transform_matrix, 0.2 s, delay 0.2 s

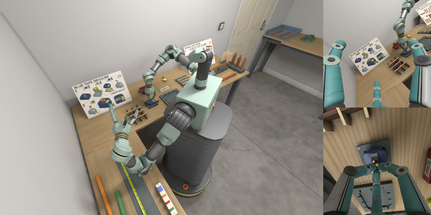R 479 -120 66, 0 -1 -100, 37 -93 1, 7, tips 0 -11 145, 10 5 145, -11 5 145. L 340 320 372, 66 -75 -7, -75 -66 3, 142, tips 0 82 147, 71 -41 147, -71 -41 147. Base. Camera -136 648 979, 37 -58 -73, -86 -52 -3
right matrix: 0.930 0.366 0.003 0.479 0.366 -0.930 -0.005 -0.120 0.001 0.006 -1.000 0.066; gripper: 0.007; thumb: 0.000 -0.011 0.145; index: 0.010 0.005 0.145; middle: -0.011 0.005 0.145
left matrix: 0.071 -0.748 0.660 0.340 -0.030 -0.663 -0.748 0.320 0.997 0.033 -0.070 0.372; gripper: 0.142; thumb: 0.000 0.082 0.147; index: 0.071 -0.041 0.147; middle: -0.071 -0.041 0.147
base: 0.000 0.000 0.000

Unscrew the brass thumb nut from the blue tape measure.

right matrix: 0.114 0.993 0.002 0.478 0.993 -0.114 -0.004 -0.120 -0.004 0.002 -1.000 0.065; gripper: 0.000; thumb: 0.000 -0.005 0.142; index: -0.001 -0.001 0.139; middle: 0.000 0.000 0.139
left matrix: 0.070 -0.748 0.660 0.340 -0.031 -0.663 -0.748 0.321 0.997 0.032 -0.069 0.372
